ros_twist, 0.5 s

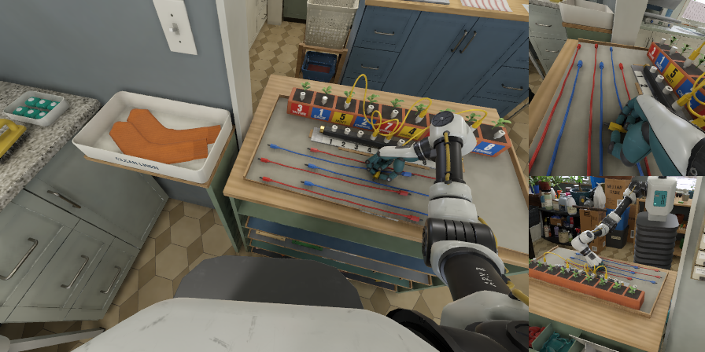R 474 -341 10, -35 23 -91, 63 78 -5, 4, tips 17 34 107, 18 62 109, 7 44 74, -10 40 66, -21 39 59. Base. Head 3 57. Camera 70 0 631, 53 3 -85, 6 -100 0

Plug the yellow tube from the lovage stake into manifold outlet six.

twist: {linear: {x: 0.000, y: 0.000, z: 0.000}, angular: {x: 0.00, y: 0.00, z: 0.00}}
gripper: {position: 0.000}
thumb: {thumb_x: 0.006, thumb_y: 0.040, thumb_z: -0.029}
index: {index_x: 0.010, index_y: -0.040, index_z: -0.029}
middle: {middle_x: 0.000, middle_y: 0.000, middle_z: -0.006}
ring: {ring_x: 0.000, ring_y: 0.000, ring_z: -0.006}
little: {little_x: 0.001, little_y: 0.000, little_z: -0.005}
cmd_vel: {linear: {x: 0.000, y: 0.000}, angular: {z: 0.000}}
head: {pan: 0.00, tilt: 0.00}
